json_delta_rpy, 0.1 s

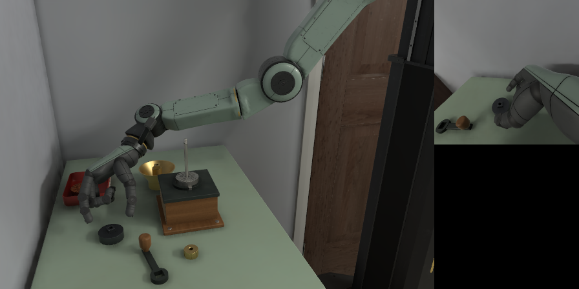R 735 19 50, 1 72 -69, 100 -2 0, 45, tips 20 12 149, 20 100 150, 8 53 89, -13 48 79. Camera 704 761 504, -26 -89 -38, -96 28 0

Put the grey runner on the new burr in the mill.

{"arm": {"position": {"x": 1.0, "y": 4.7, "z": -7.6}}}
